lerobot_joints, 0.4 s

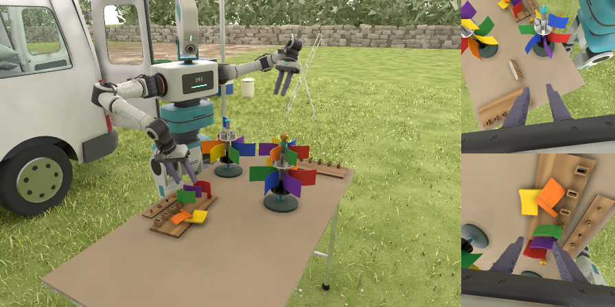R joints 105 66 -122 82 -57 68 69, 478 -368 930, 2 40 -91, -90 -39 -19, 66. L joints 115 74 -89 94 -57 104 -63, 399 341 1159, -2 -42 -91, -100 5 1, 38. Torso joints 403. Base. Camera 1439 -1085 1527, -65 66 -38, 71 70 -1
{"right_j1.pos": 104.8, "right_j2.pos": 66.2, "right_j3.pos": -122.0, "right_j4.pos": 82.3, "right_j5.pos": -56.5, "right_j6.pos": 67.7, "right_j7.pos": 69.0, "right_grip.pos": 52, "left_j1.pos": 114.5, "left_j2.pos": 74.2, "left_j3.pos": -89.4, "left_j4.pos": 94.3, "left_j5.pos": -56.7, "left_j6.pos": 103.8, "left_j7.pos": -62.6, "left_grip.pos": 29, "t1.pos": 402.9, "forward.pos": 0.0, "left.pos": 0.0, "turn_left.pos": 0.0}

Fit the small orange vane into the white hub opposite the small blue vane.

{"right_j1.pos": 101.4, "right_j2.pos": 64.2, "right_j3.pos": -123.0, "right_j4.pos": 73.3, "right_j5.pos": -54.6, "right_j6.pos": 66.3, "right_j7.pos": 77.7, "right_grip.pos": 52, "left_j1.pos": 114.5, "left_j2.pos": 74.1, "left_j3.pos": -89.4, "left_j4.pos": 94.3, "left_j5.pos": -56.7, "left_j6.pos": 103.8, "left_j7.pos": -62.6, "left_grip.pos": 29, "t1.pos": 402.9, "forward.pos": -0.2, "left.pos": 0.0, "turn_left.pos": 0.0}
